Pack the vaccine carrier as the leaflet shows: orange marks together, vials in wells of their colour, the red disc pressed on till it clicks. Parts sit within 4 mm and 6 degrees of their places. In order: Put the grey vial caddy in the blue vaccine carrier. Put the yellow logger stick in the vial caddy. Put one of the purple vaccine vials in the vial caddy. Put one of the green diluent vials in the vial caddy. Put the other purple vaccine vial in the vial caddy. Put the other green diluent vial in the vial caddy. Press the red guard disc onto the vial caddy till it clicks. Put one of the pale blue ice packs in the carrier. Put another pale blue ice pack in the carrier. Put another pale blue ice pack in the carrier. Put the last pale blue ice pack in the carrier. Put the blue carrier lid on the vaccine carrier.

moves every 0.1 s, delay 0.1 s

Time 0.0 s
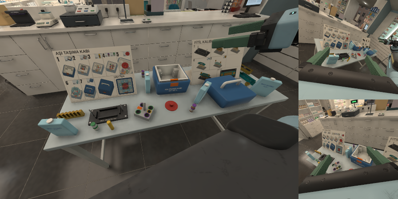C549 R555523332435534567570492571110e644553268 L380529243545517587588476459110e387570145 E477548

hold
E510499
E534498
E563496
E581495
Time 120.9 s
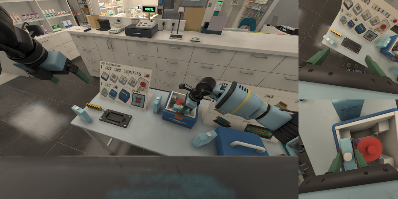C547 R550624345471595512537500593041e620574283 L426559327499591542600500501106e367543269 E500547

R500489500 L498514494499495500460
R501479501500501501500 L494526490499491500466
R503472500500503501509 L489536489499487500500
R512476497500509501500 L483539495499485500500
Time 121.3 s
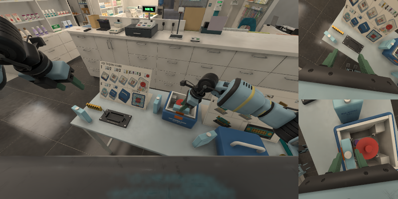C547 R551616345470594513539500592050e622571284 L424570324494591541599500514058e365546265 E500547

R522486494501515501500 L477535503499483500500
R527496493501517501500 L475529509499483499500
R527501494501517502500 L474524514499483499500
R526504494501517502500 L473520517499483500500
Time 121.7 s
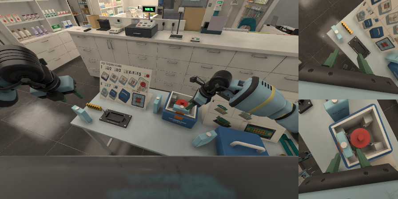C547 R562612343472594521560500580050e630568275 L413583327485592536592500539058e363550260 E500547

R525506494501516501500 L473517519499483500500
R520505495501512500500 L474516520499483500500
R515504496501507500500 L474516520499483500500
R508502498501503500500 L475518519499482500500
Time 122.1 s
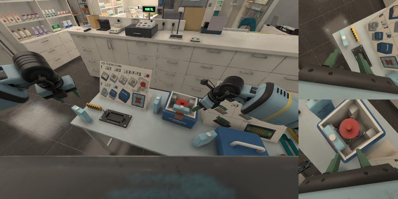C547 R571615340476593527574500567050e635567268 L401591336476593529579500562058e364553263 E500547

L476522518500482499500e505504508
R500500500500500500500 L477527517500483499500
L480530516500484499500
R500501500 L485537512499484500500
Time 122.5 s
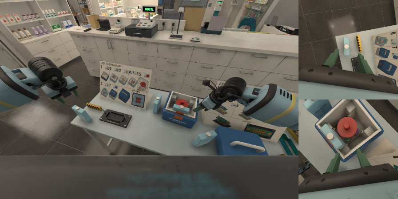C547 R571615340476593528575499567050e636567267 L391603343471593521560500580058e367557267 E500547

L489539508500485500500
L494532504500490500500
L498520502500494499500
L499509500
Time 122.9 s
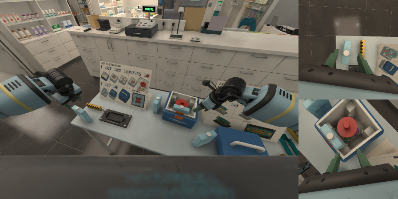C547 R571615340476593528575499567050e636567267 L387616346469594515545501589058e369562269 E500547

hold
hold
hold
L500504500
L500508499
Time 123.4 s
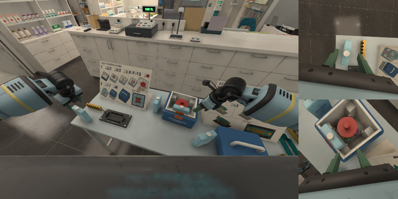C547 R571615340476593528575499567050e636567267 L387617346469594515545500589058e369562269 E500547

L499514498501499500500
L499519498
L499522498500499500500
L500521499
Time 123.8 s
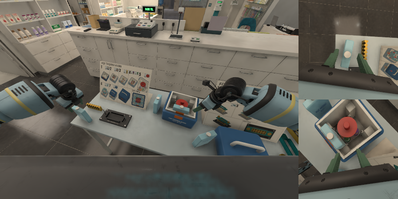C547 R571615340476593528575499567050e636567267 L387624345469594516544500590058e370565269 E500547

L501516500
L500510500
hold
L500502500
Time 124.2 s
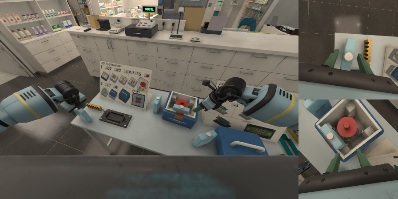C547 R571615340476593528575499567050e636567267 L387630345468594515544500590058e370567269 E500547

hold
L500500500500500500461
hold
hold
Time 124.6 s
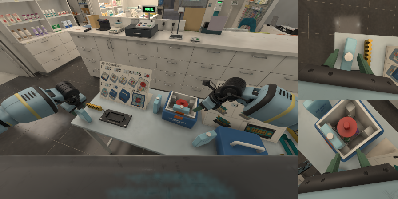C547 R571615340476593528575499567050e636567267 L387630345468594516544500590046e370567269 E500547

hold
hold
hold
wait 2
R500494500 L500495500
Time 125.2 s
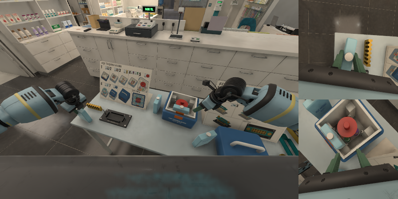C547 R571615340476593528575499567050e636567267 L387630345468594516544500590030e370567269 E500547

R500487500 L500488500
R500478501500501501500 L500477501
R500473501 L500469500
R500476501 L502463502500504500500e496484500
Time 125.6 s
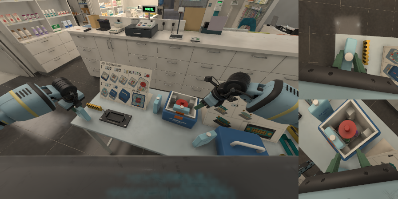C547 R571606341475593528575500566050e636564268 L387622345469594516544500590030e369564268 E500547

R499485501 L504461507500509501500
R499494501 L508460515501513501500
R500498500 L513461522501515500500
R501500500 L519465523501517500500
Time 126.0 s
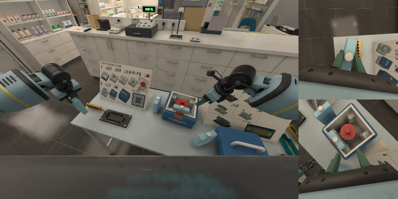C547 R571602341475593528575500566050e636563269 L390605351472593521559500581030e370558271 E500547

L526471520501518500500
L531477509501517500500
L534479499501517500500
L536481493501517500500
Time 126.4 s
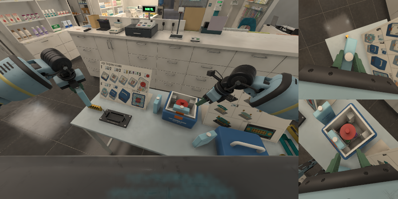C547 R571602341475593528575500566050e636563269 L403594355478593529578499562030e373555276 E500547

L537482490500517500500
R500500500 L538483487500517500500
L539483485500517500500
L540484483500516499500e504493506
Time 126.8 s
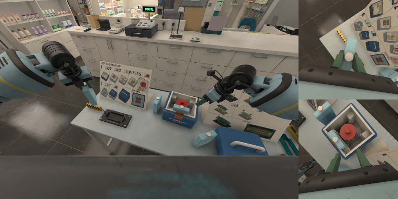C547 R571602341475593528575500566050e636563269 L420586350487593534592499539030e375554279 E500547

L539485482501514499500
L529488486501510500500
L518493491500505500500
L508496496500502500500
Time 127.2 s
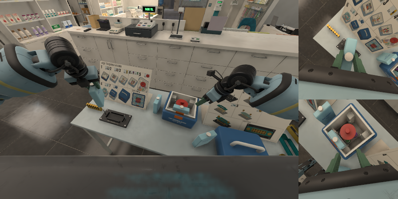C547 R571602341475593528575500566050e636563269 L433582344493593536597498525030e377552282 E500547

hold
hold
hold
B500499497
B502497488
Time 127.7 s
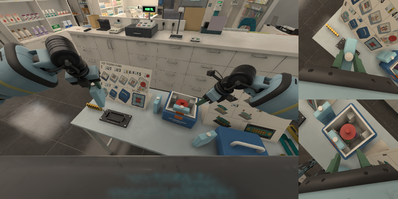C547 R571602341475593528575500566050e636563269 L434581344493593536597498524030e377552282 E500547

B503494476
L502499500 B505490463
B506487451
B508485442
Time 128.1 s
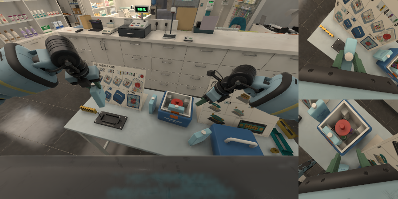C547 R571602341475593528575500566050e638563266 L434582344493593536597498524030e380552285 E500547

B508483435
B509481430
B509480426
B509480425
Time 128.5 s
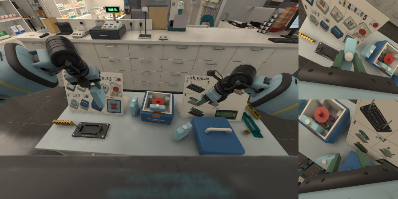C547 R571602341475593528575500566050e638563265 L434582344493593536597498524030e380552286 E500547

B509481427
B508482431
B507483437
B507485445
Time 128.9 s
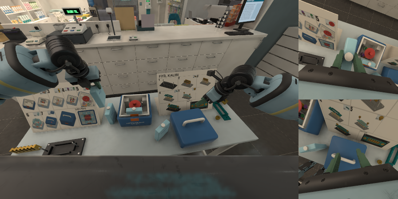C547 R571602341475593528575500566050e638563266 L434582344493593536597498524030e379552285 E500547

B506488455
B505492466
B503495478
B501498490
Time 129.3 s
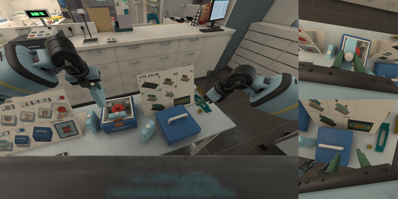C547 R571602341475593528575500566050e636563268 L433581344493593536597498524030e377552283 E500547

hold
hold
L500499500
hold
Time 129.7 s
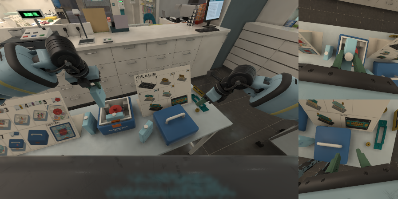C547 R571602341475593528575500566050e636563269 L434581344493593536597498524030e377552282 E500547

hold
hold
hold
L497503499
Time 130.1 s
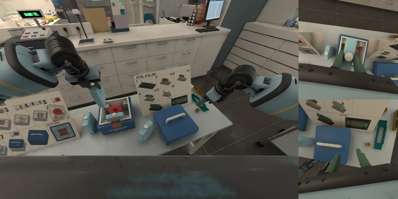C547 R571602341475593528575500566050e636563269 L434581344493593536597498524030e377552282 E500547

L493508498
L491516498500499500500
L492522498
L495525498500499500500
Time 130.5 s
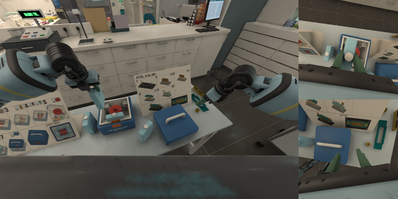C547 R571602341475593528575500566050e636563269 L431589343493593536597498525030e375555279 E500547

L497522499
L499515500500499500500
L500507500
L501502499
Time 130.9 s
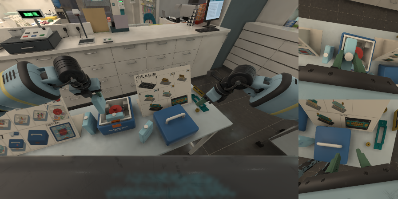C547 R571602341475593528575500566050e636563269 L430596343492593536596498526030e374558277 E500547

hold
L500499500
hold
L500499500
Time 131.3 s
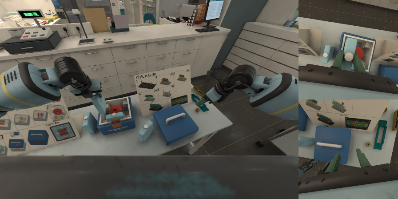C547 R571602341475593528575500566050e636563269 L430596343492593536596498526030e374558277 E500547

hold
L500500499499500500500
L500503499
L500507499498499500500
L500512498497499500500
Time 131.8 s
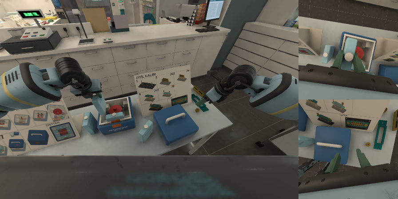C547 R571602341475593528575500566050e636563269 L430598343492594534596499527030e374558278 E500547

L500515498497499500500
L500516499
L500516499
L500516499
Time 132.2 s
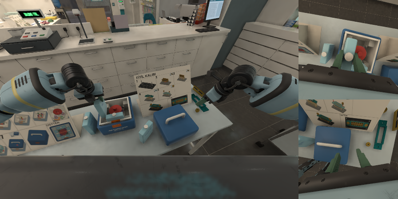C547 R571602341475593528575500566050e636563269 L430604342492595532596499528030e375560278 E500547

L500517500
L500517500
L501516500
L501518498
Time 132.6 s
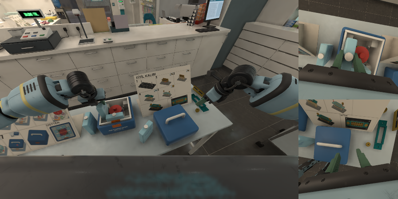C547 R571602341475593528575500566050e636563269 L430613343491594532596499528030e375564277 E500547

L501516498
L501518499
L501517499e501503500
L501515499
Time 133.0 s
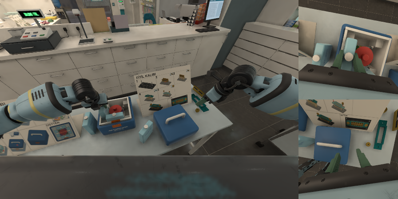C547 R571602341475593528575500566050e636563269 L430621343491594532596500528030e376567276 E500547

L501512499
L501509498
L501504498
L501501499499500500500
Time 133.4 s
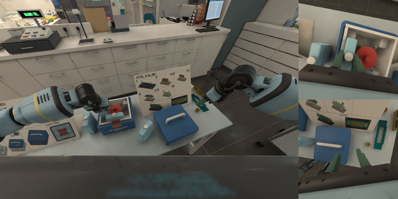C547 R571602341475593528575500566050e636563269 L430625343491594533596500528030e376568276 E500547

hold
hold
L500499500500500500500
hold
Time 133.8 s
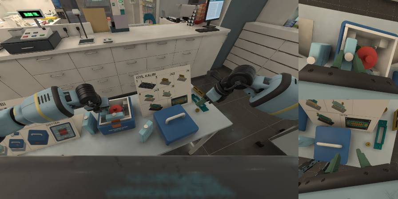C547 R571602341475593528575500566050e636563269 L430625343490594533596500528030e376568276 E500547

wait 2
L500500500500500500511
hold
L500500500
hold
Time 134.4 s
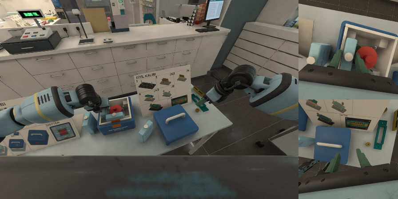C547 R571602341475593528575500566050e636563269 L430625343491594533596500528041e376568276 E500547

hold
L500496500499500500500
L500491499499500499500
L500481499499500499500
L497471498499500500503
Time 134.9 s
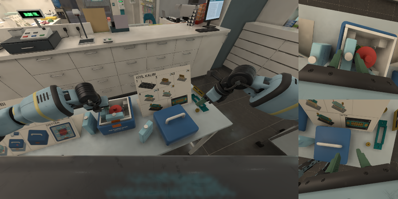C547 R571602341475593528575500566050e636563269 L430623342491594532596499528041e375567276 E500547

L485475490499501500500
L471485480499502500500
L462498473499502499500
L461507472499502499500
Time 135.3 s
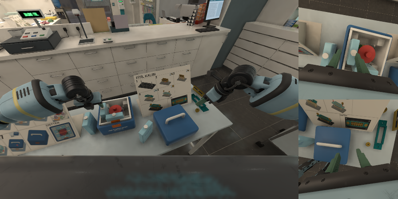C547 R571602341475593528575500566050e636563269 L421613336492595531597500526044e367561265 E500547

L469509478499502500500
L480507486499501500500
L490504493
hold
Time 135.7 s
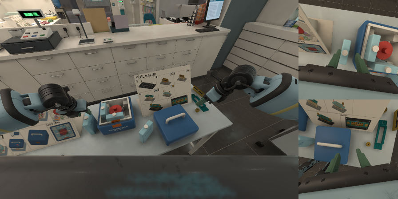C547 R571602341475593528575500566050e636563269 L409617328493595530597499524044e362558255 E500547

hold
hold
L500503501
L499508501
L499514501
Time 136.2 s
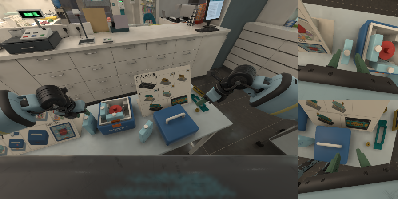C547 R571602341475593528575500566050e636563269 L409618328493595530597499524044e362559255 E500547

L499519501501500501500
L499522501
L500521500
L500516500
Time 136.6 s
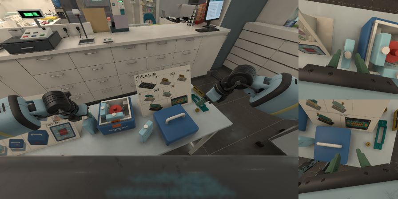C547 R571602341475593528575500566050e636563269 L408626328492595531597500524044e362562255 E500547

L500510500
L500504500
hold
hold
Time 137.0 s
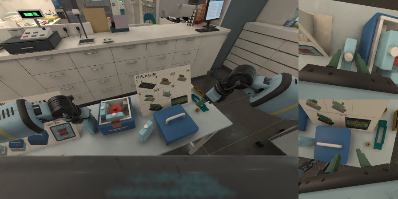C547 R571602341475593528575500566050e636563269 L409630328492595531597500524044e363563255 E500547

L500500500500500500475
hold
hold
hold
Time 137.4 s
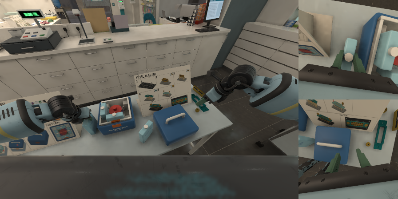C547 R571602341475593528575500566050e636563269 L409630328492595531597500524030e363563255 E500547

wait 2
L500495500
L500488500
L500477500
L500467500e497486499
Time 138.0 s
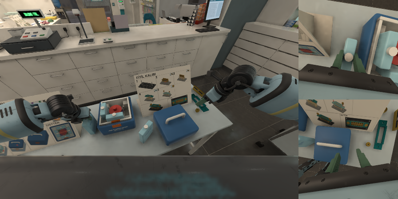C547 R571602341475593528575500566050e636563269 L409628328492595530597500524030e363562255 E500547

L501460501
L504457502
L509454504500499500500
L515452507
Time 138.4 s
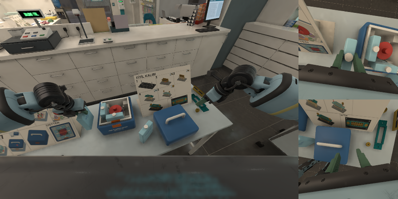C547 R571602341475593528575500566050e636563269 L410609328492595530597500524030e362556256 E500547

L523455511
L531461514501499500500
L539470517e523496541
L544479519500499500500e529497544
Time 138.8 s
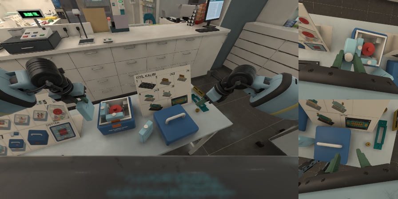C547 R571602341475593528575500566050e636563269 L421591333492595531597500525030e369554271 E500547

L547488520e533499544
L548494521
L548498521501499500500
L548501520
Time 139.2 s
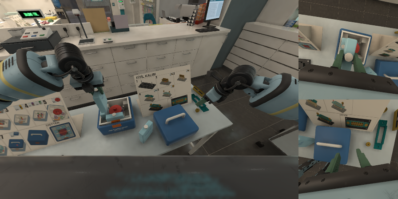C547 R571602341475593528575500566050e636563269 L439587341492595530597500526030e381554285 E500547

L544508518
L538515516
L526521511
L514523505500499499500
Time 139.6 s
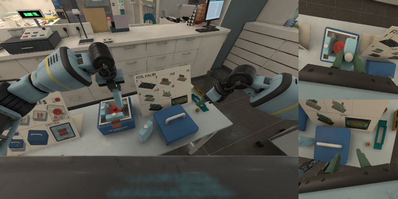C547 R571602341475593528575500566050e636563269 L459592351491595531596500527030e399557299 E500547

L505518502
L501511500
hold
L500501499
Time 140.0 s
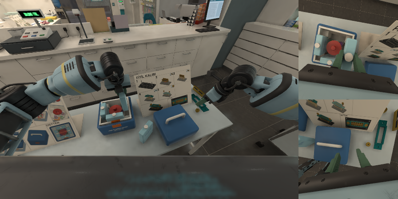C547 R571602341475593528575500566050e636563269 L462599352492595530596499528030e400560299 E500547

hold
hold
L500502500
L500504500501501500500
L500508499
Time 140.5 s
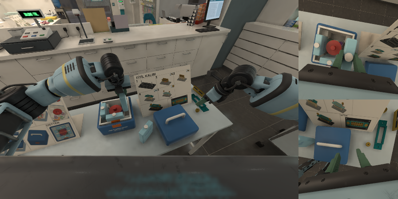C547 R571602341475593528575500566050e636563269 L462600352492595531596499528030e400561299 E500547

L500512499
L500515500
L500515500
L500514500
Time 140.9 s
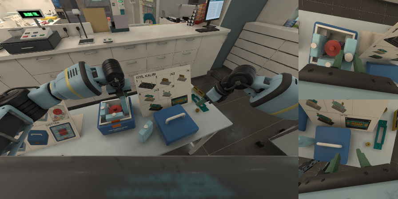C547 R571602341475593528575500566050e636563269 L462606352492595531596499527030e399564298 E500547

L500515500
L500515499
L499516500
L500515500
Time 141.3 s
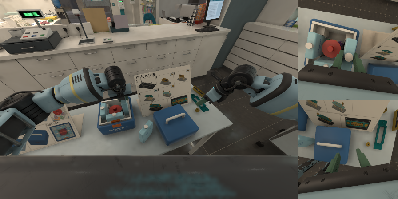C547 R571602341475593528575500566050e636563269 L462613352492595531596499527030e399567297 E500547

L500515500
L500515500
L500515500
L500514500
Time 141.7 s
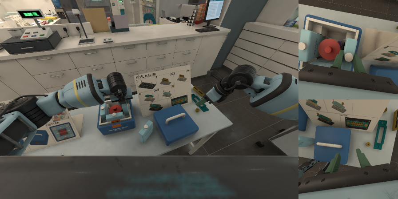C547 R571602341475593528575500566050e636563269 L462620352492595531596499527030e400571296 E500547

L500513500
L500510500
L500506500
hold
